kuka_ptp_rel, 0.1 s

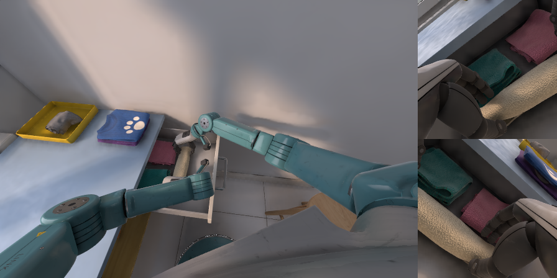R joints 53 15 -54 62 69 -51 -40, 562 -45 634, -6 7 -100, 44 90 4, 40, tips 15 19 124, 21 75 125, 4 74 125. L joints 58 1 -98 86 22 -113 156, 412 28 635, 15 -3 -99, -45 -89 -4, 40, tips 15 -19 124, 21 -75 125, 4 -74 125. Torso joints 205. Base. Head -20 54. Camera 181 -25 1247, 55 -20 -81, -34 -94 0

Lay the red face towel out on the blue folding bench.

R: PTP_REL {A1 0.17, A2 0.47, A3 0.03, A4 1.39, A5 -0.38, A6 -0.64, A7 1.16}
R: GRIP(40.6)
L: PTP_REL {A1 0.36, A2 0.50, A3 0.59, A4 1.62, A5 0.30, A6 -0.88, A7 -0.07}
L: GRIP(39.8)
